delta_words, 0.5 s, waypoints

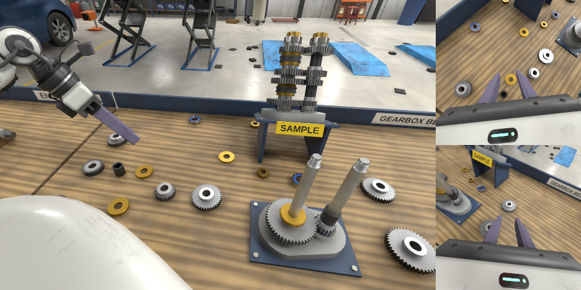R 472 309 198, -25 68 69, 94 0 34, 37. L -228 331 433, 48 86 16, 60 -19 -78, 47. Base. Head 40 40. Camera 454, 0 65 76, 100 0 0

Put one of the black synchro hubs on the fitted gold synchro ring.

R right 0 L left 116 down 72 near 3 tipaway 7 cw 4 tipleft 6 B500500500
